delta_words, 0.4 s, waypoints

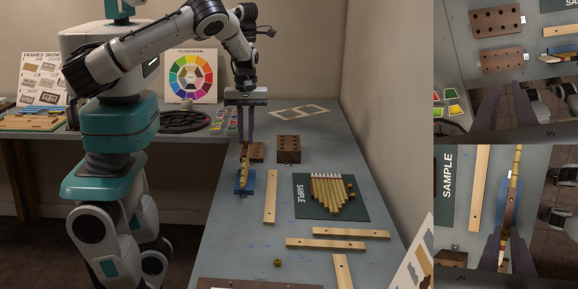R 79 488 1262, 0 100 0, -99 0 12, 17. L 95 379 1467, 0 100 0, -13 0 -99, 24. Base. Camera 628, -1 37 93, 100 3 0

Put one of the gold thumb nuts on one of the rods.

R ccw 8 open 15 L right 0 B500500500
